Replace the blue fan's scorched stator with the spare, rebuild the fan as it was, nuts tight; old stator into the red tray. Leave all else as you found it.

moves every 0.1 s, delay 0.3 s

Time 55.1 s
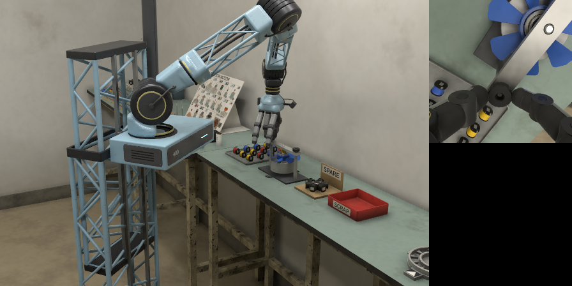C517 R557660793500600500448500415025t500474676i530598675m500522679r470598675e550527697

R500499499500547500500t500495500i500515491m500505500r500515491
R500499500500547500500i500515490r500515490
R500499500500547500500t500499500i500513491r500513491
R500499500500547500500i500512490r500512490
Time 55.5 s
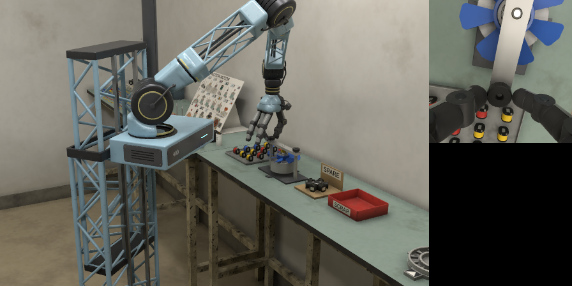C517 R557661793500600500414500450029t500472675i530599675m500524678r470599675e545522701

R499500500500548500500i500511491r500511491
R500500500501549500500
R500500500501549500500
R500499500500549501500i500502498r500502498
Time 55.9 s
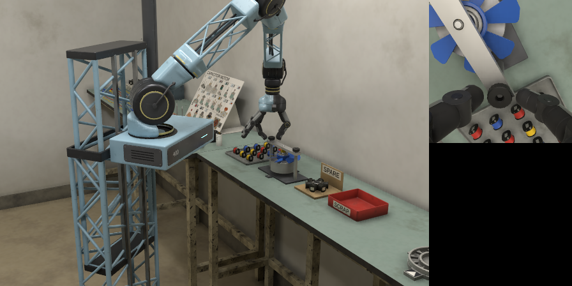C517 R557660793500600500401500517035t500469676i530616664m500528678r470616664e538516708

R500499500500550501500
R500500500500550500500
R499500499500550500500
R499499500500551500500
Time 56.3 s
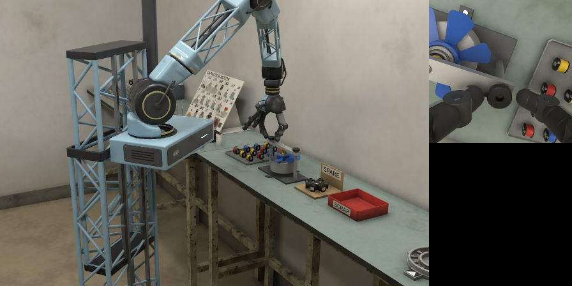C517 R557660793500600500438499579035t500470675i530624657m500528678r470624657e530511715

R500499500500551500500
R500499500500551500500
R500500499500551500500
R500500499500551500500
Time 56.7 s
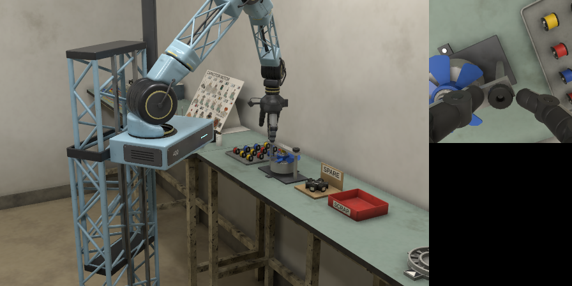C517 R557661793500600500509500600035t500470675i530624657m500528678r470624657e522507722

R500500500500551500500
R500499500500552500500
R500499500500553500500
R500500500500553500500
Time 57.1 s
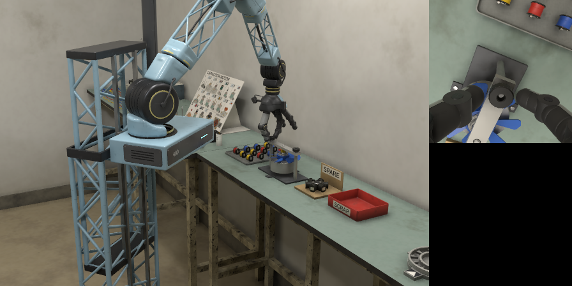C517 R558661793500600500575500566035t500470675i530624657m500528678r470624657e514505730

R499500500500553500500
R500500499500553500500
R500500499500553500500
R500500499500553500500
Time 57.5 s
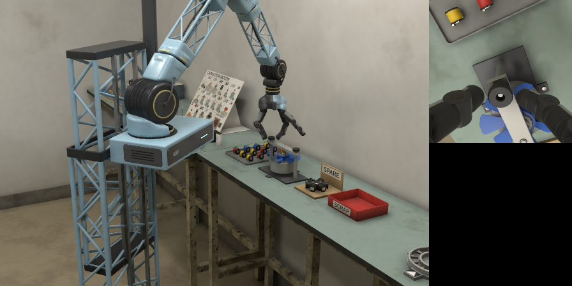C517 R558660794500600500600500493035t500470675i530624657m500528678r470624657e507504737

R499500500500553500500
R499500500500553500500
R500500500499553500500
R500500500499552500500
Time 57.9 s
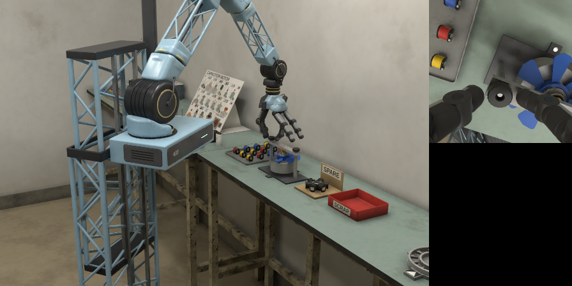C517 R558660793500600500565500424035t500470675i530624657m500528678r470624657e499504744

R499500500500551499500
R499500499500550499500
R500499500500549500500
R501500500500543500500
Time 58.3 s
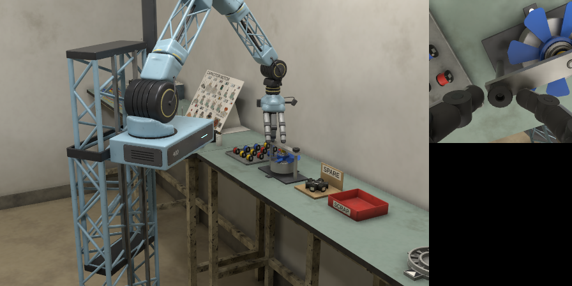C517 R558660793499600500492500400035t500470675i530624657m500528678r470624657e491506752

R500500500500534500500
R500500499500520500500
hold
R500500499
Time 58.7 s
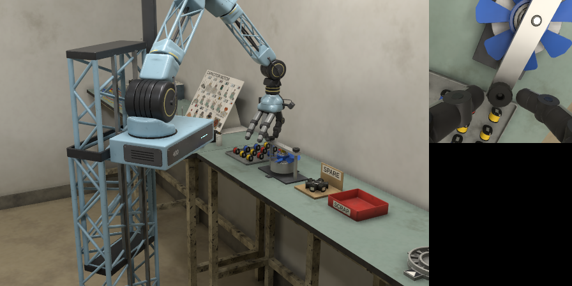C517 R558660793500600500429500430035t500470675i530624657m500528678r470624657e484509759

hold
hold
hold
R500500500500499500500t500502500m500497500
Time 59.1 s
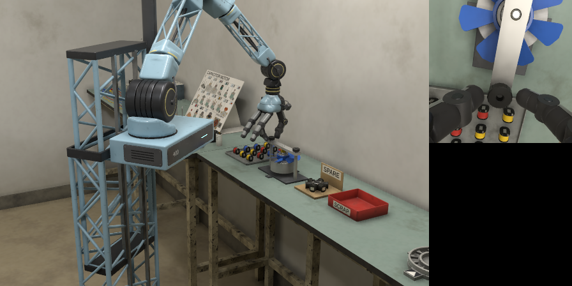C517 R558660793500600500418500443035t500470675i530624657m500528678r470624657e482510761

R500500500500498500500t500504500m500495500
R501500500500498500500
R501500499500498500500t500504500m500495500
R500500499500497500500t500504500m500495500
R499499500t500504500
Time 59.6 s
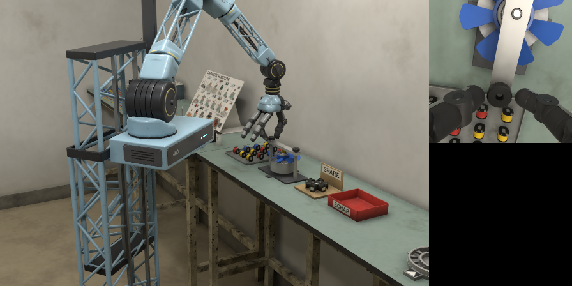C517 R557660794500600500419500442031t500471675i530624657m500526678r470624657e482510761

R499499500500498500500t500501500m500498499
R500500500500496500500t500505499i500498502m500491497r500498502
R500500500500486500500t500509497i500495504m500485494r500495504
R500499500500474500500t500511496i500493506m500483493r500493506
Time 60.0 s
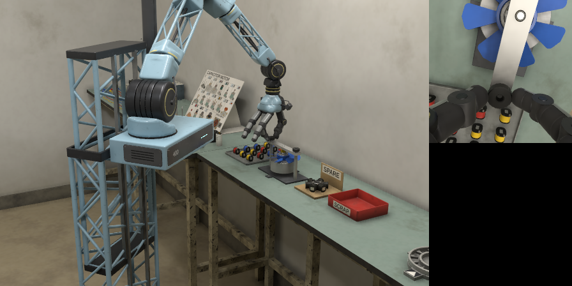C517 R558660793500600500421500439024t500474676i530624657m500522678r470624657e482510761

R500499500500462500500t500511496i500492506m500482493r500492506
R500499500500454500500i500492506r500492506
R500499500500450500500i500492506r500492506
R500499500500449500500i500492505r500492505
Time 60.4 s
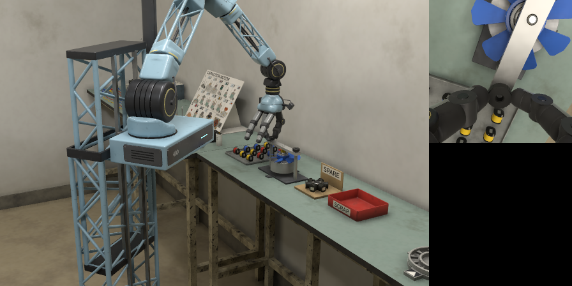C517 R558660793500600500435500424022t500475676i530620660m500521678r470620660e484509759

R499499500500448500500i500492505r500492505
R499499500500448500500i500492505r500492505
R499499500500447500500i500493504r500493504
R499499500500447500500i500493504r500493504
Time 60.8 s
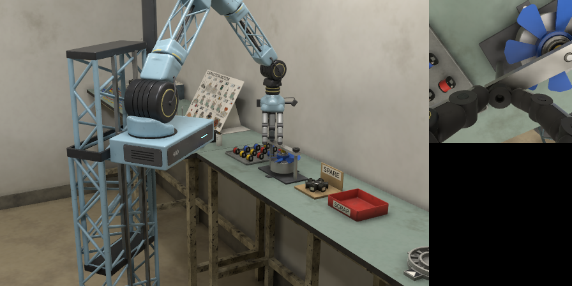C517 R558661793500600499500499400022t500476675i530611667m500521678r470611667e492506752

R499499500500447500500i500493504r500493504
R499499500500447500500
R499499500500447500500i500494503m500482494r500494503
R499499500500447501500
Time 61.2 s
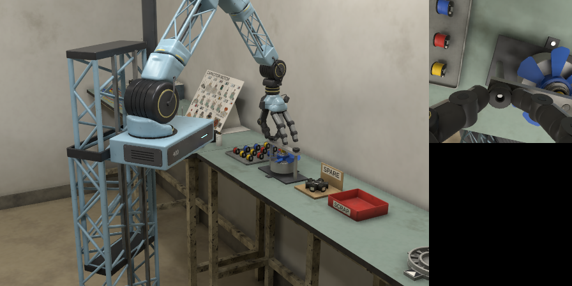C517 R558661793501600499571499429022t500476675i530602672m500521678r470602672e499504744

R500499500500447501500
R500499500500447500500
R499499499500447500500
R499499499500447500500
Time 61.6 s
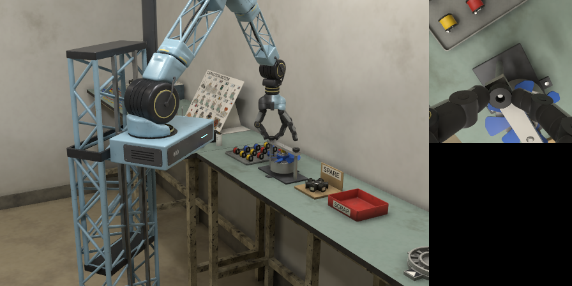C517 R558660794501600500600499501022t500476675i530596676m500521678r470596676e507504736

R500499500500448500500
R500499500500449500500
R500499500500450500500
R500499499500450500500
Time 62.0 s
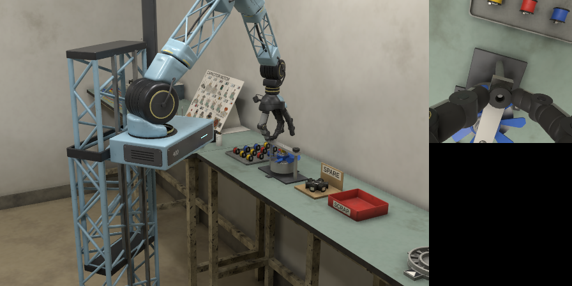C517 R558660794500600500570500572022t500476675i530595676m500521678r470595676e515505728

R499499499500449500500
R500499499499449500500
R500499500499450500500
R500499500500451500500
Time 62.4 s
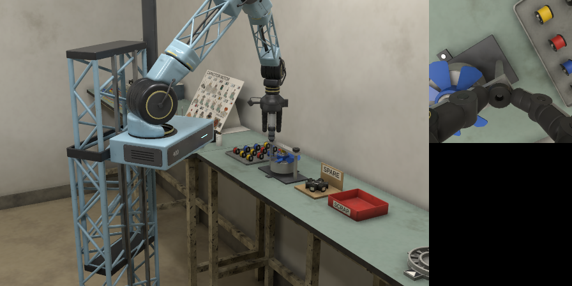C517 R558660794500600501502499600022t500476675i530595676m500520678r470595676e523507721

R500499499500451500500
R500499499500451500500
R500499500500451500500
R500499500500451500500
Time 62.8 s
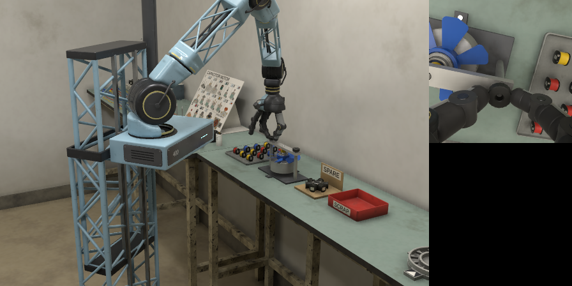C517 R557660794500600500433500575022t500475675i530595676m500520678r470595676e531511714

R500499500500452500500
R500499500500452500500
R500499500500452500500
R500499500500453499500
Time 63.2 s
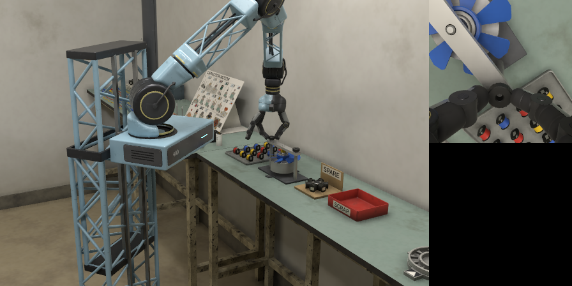C517 R557660793499600500401500511022t500475675i530595676m500520678r470595676e539517707

R500500500500454500500
R500499500500455500500
R500499500500457500500
R499499500500462500500
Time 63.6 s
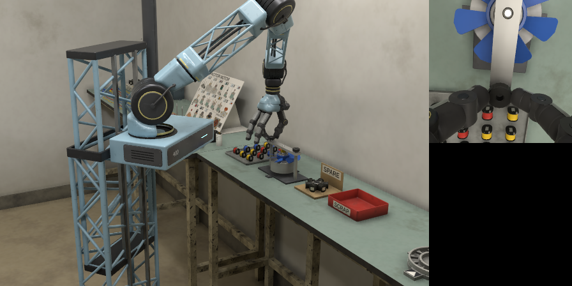C517 R558660793500600499417499444022t500476675i530595676m500520678r470595676e546523700

R499500500500471500500
R499500500500485500500
R499499500500495500500
hold
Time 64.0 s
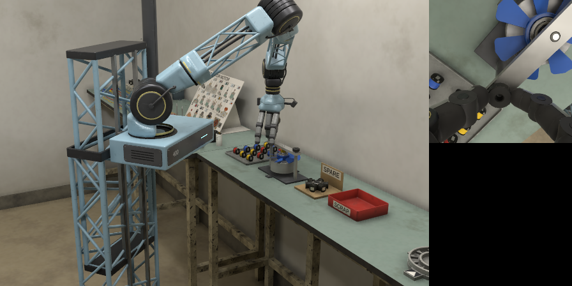C517 R558660793500600499466499406022t500476675i530595676m500520678r470595676e551529696

hold
R499499500501502500500t500507498m500488496
Rt500502499m500497499
R499499500500502500500t500499500m500501500
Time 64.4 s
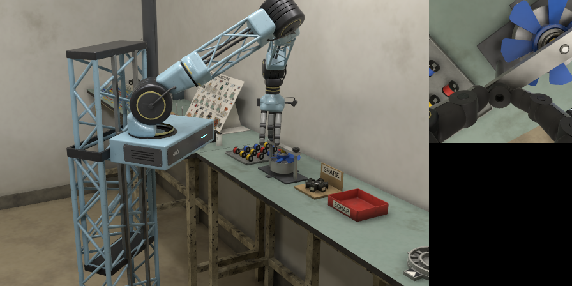C517 R558660793500600499480499402022t500476675i530595676m500520678r470595676e552531695

R500500500500505500500
R500500500500514500500t500499500m500501500
R500500500500525500500t500499500
R500500500500536500500t500496500m500503500e491489508
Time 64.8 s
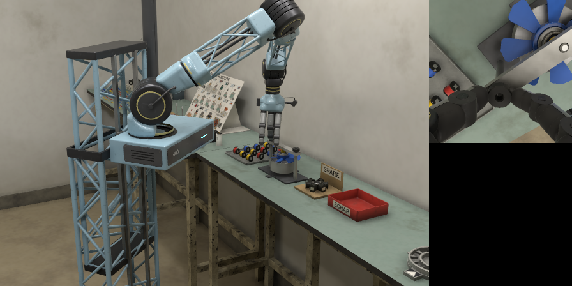C517 R558660793500600500477500403024t500475676i530595676m500522679r470595676e552530695

R499499500500543500500t500494500i500512494m500507499r500512494
R500499499500545500500t500495500i500517491r500517491
R500499500500546500500t500498500i500517490m500503499r500517490
R500500500500547501500i500516489r500516489
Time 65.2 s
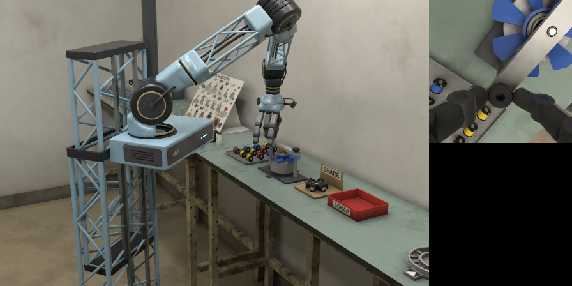C517 R558660794500600500446500416028t500473676i530595676m500524679r470595676e549527697

R500500500500548500500t500501500i500514490m500499500r500514490
R499500500500547500500
R499499500500547500500i500506495r500506495
R500500499501548500500
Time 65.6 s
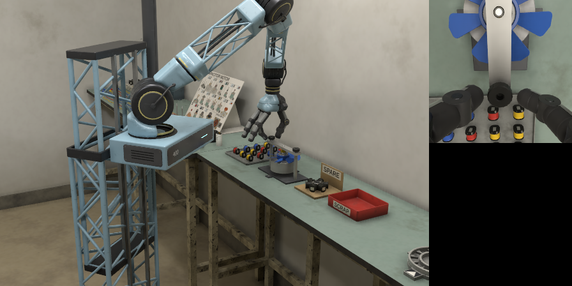C517 R558660793499600500405499469037t500469676i530613666m500529678r470613666e543520703

R500500500501549500500
R500499500500549500500i500503497r500503497
R500499500500549501500
R500499500500550500500i500505496r500505496
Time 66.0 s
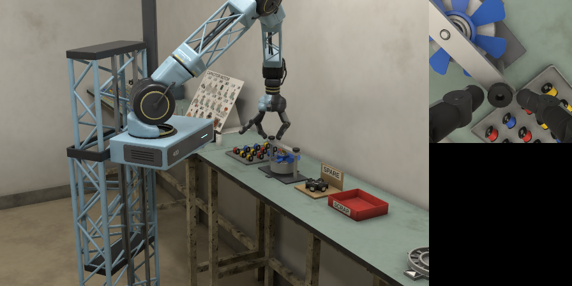C517 R558660793500600500408500539035t500470676i530622659m500528678r470622659e536514709

R500500499500550500500
R499500500500551500500i500503497r500503497
R500500499500551500500
R500499500500551500500
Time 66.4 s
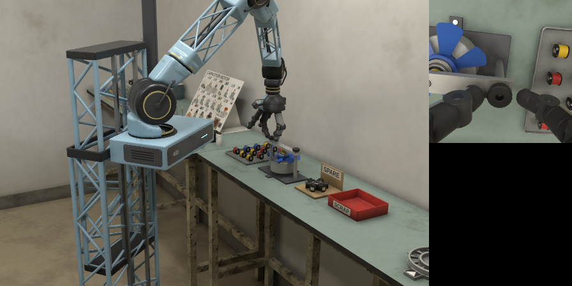C517 R558660793500600500458500591035t500470676i530622659m500528678r470622659e528509717

R500499500500551500500
R500500500500551500500
R500500500500551500500
R500500500501551500500
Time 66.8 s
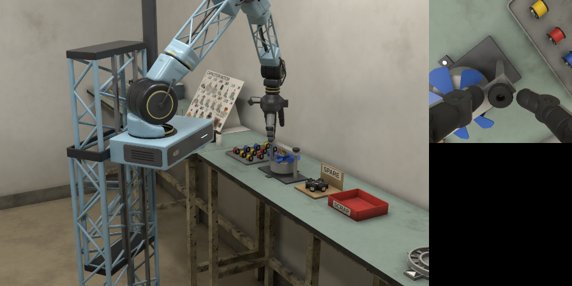C517 R558660794500600500532500595035t500470676i530625657m500528678r470625657e520506724

R499500499501551500500
R499500499500552500500
R500499500500553500500
R500500500500554500500
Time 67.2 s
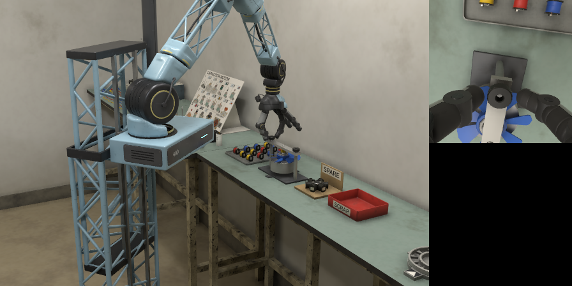C517 R558660794500600500589500546035t500470676i530625656m500528678r470625656e512504732

R500500499500554500500
R499500500500553500500
R499500500500553500500
R500500500500552500500
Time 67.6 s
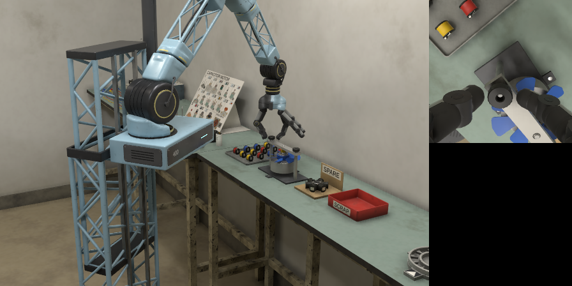C517 R558660793500600500595500469035t500470676i530625656m500528678r470625656e504504739

R500500500500552500500
R500500500500551500500
R500500499500551500500
R500500499500551500500
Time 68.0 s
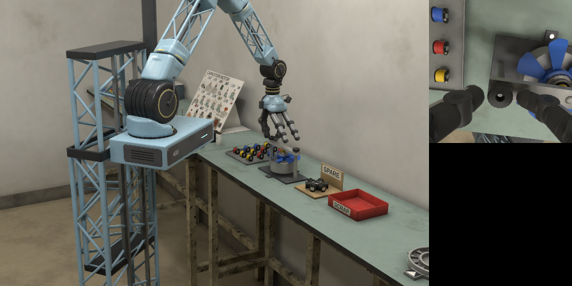C517 R558660793500600500545500411035t500470676i530625656m500528678r470625656e496505747

R499500500499551500500
R499500500500550500500
R500500500500543500500
R500500499500534500500
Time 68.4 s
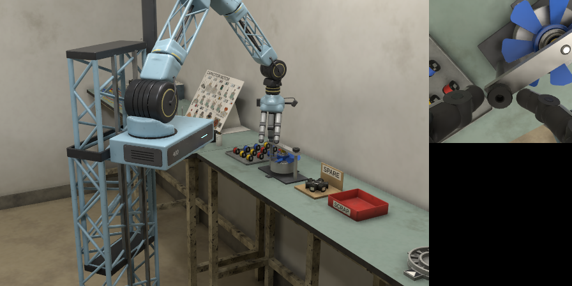C517 R558660793500600500471500404035t500470676i530625656m500528678r470625656e489507754

R500500500500519500500
R499500500500507500500
hold
hold
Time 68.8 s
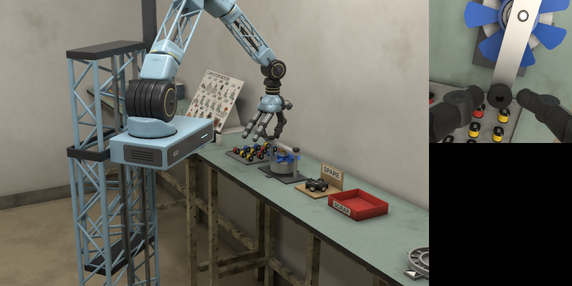C517 R558660793500600500419500441035t500470676i530625656m500528678r470625656e482510761

R500500500500498500500t500501500
R501500500500497500500t500504500m500496500
R501500499500497500500
R500500499500498500500t500504500m500496500
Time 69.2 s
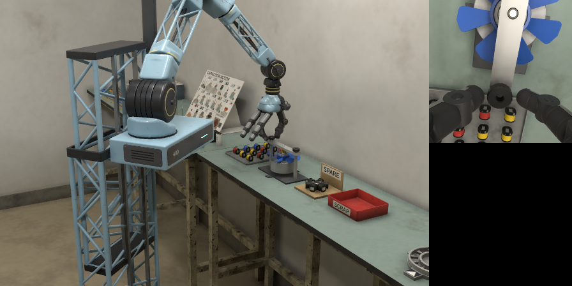C517 R558660794500600500416500446035t500470676i530625656m500528678r470625656e482510761

R499499500500498500500t500504500m500496500
R499499500500498500500t500504500m500496500
R500500500500497500500t500499500m500496500
R500500499500496500500t500502499i500499501m500497499r500499501
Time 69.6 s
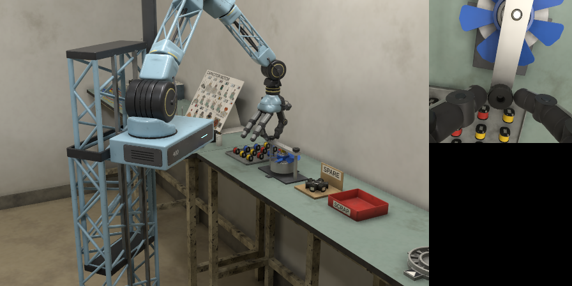C517 R558661793500600500418500443028t500473676i530625656m500525678r470625656e482510761

R500500500500486500500t500506498i500494505m500491497r500494505
R500500500500474500500t500511496i500493506m500485494r500493506
R500499500500462500500t500511496i500493506m500484494r500493506
R500499500500454500500t500511496i500492506r500492506
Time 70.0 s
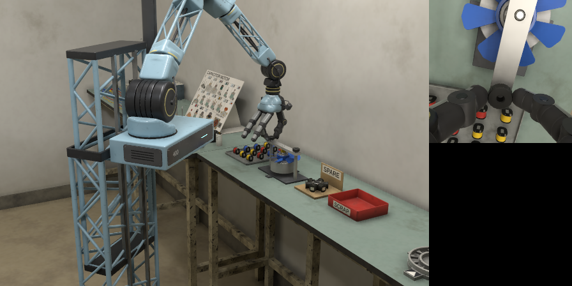C517 R558660793500600500420500440025t500474676i530625657m500523678r470625656e483510760

R500499500500450500500t500510497i500492506r500492506
R500498500500449500500i500492506r500492506
R500498500500448500500t500510497i500492505r500492505
R500499499500447500500i500492505m500484494r500492505
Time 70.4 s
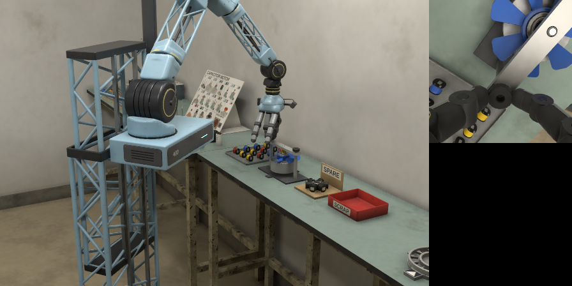C517 R558661794500600499461499408022t500476675i530617663m500521677r470617663e488507755

R500499500500447500500i500492505r500492505
R500499500500447500500i500492505r500492505
R500499500501447500500
R500499500500447500500
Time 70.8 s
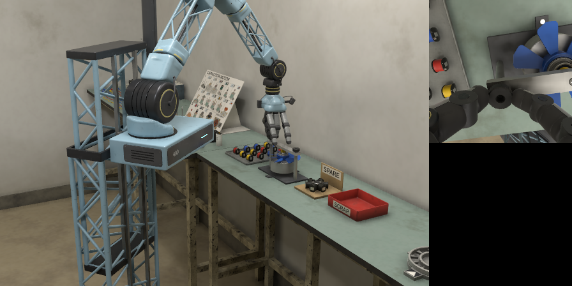C517 R558661793500600499536499407022t500476675i530607670m500521677r470607670e495505748

R500498500500447500500
R500499500500446500500
R500499500500446500500
R499499500500447500500
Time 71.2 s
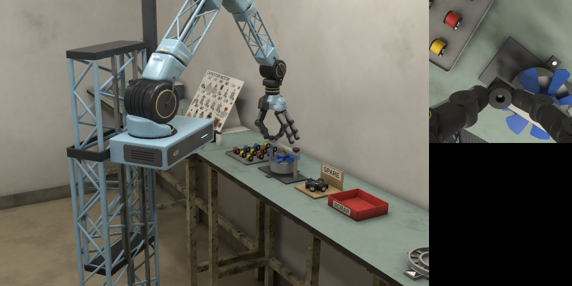C517 R558661793501600500592499460022t500476675i530600675m500521677r470600675e503504740

R500499500500449500500
R500499500500449501500
R499499500500449500500
R500499500500449500500
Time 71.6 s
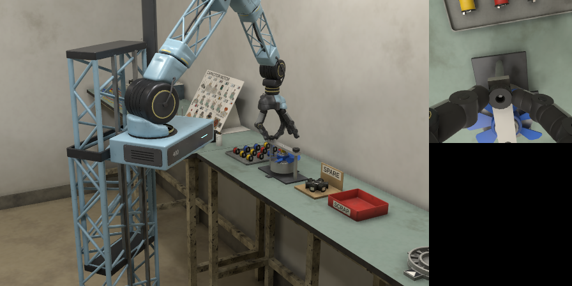C517 R558661794501600500593499537022t500476675i530599675m500521677r470599675e511504733

R499498500500449500500
R500499500500449500500
R499499500500449500500
R499499500500449500500
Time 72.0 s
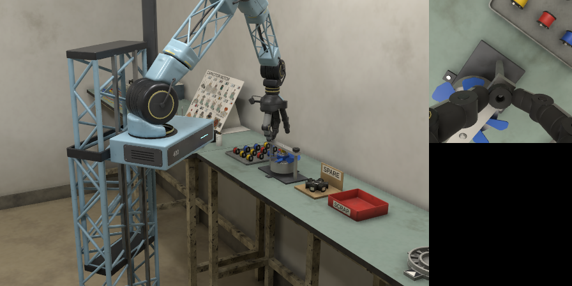C517 R558660794500600500542499591022t500476675i530599675m500521677r470599675e519506725

R499499499500449500500
R500499499500450500500
R500499500500451500500
R500499499499452500500
